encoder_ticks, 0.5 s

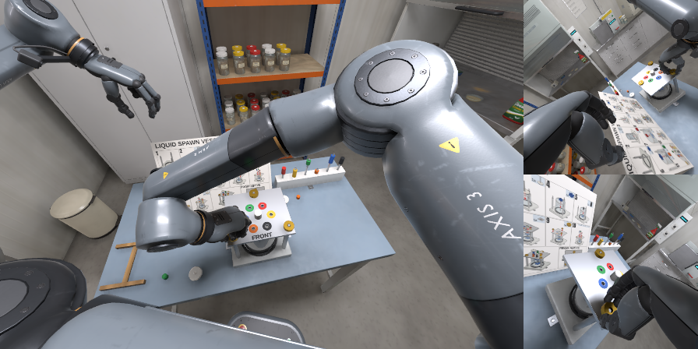R joints 117 2 -97 92 -86 93 -30, 321 130 202, -1 -4 -100, 74 -67 2, 19, tips 17 28 123, 25 62 124, 6 65 124, -14 43 56. L joints 62 96 -57 70 -44 88 102, 523 421 411, 0 0 -100, -34 94 0, 40, tips 16 -18 123, 26 -75 125, 6 -75 125, -13 -40 67. Torso joints 718. Base. Head 10 48. Camera 128 15 671, 66 12 -74, 18 -98 0
3384,2072,946,3092,1066,3107,1706,19,17,28,123,25,62,124,6,65,124,-14,43,56,2754,3135,1394,2843,1553,3051,3212,40,16,-18,123,26,-75,125,6,-75,125,-13,-40,67,718,0,0,2048,2165,2595

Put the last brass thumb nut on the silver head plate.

3300,2037,929,2911,1268,3209,2005,4,20,56,112,24,48,119,6,49,117,-13,43,56,2754,3138,1395,2846,1554,3050,3213,40,17,-18,123,26,-75,125,6,-75,125,-13,-40,67,717,0,0,2048,2164,2595
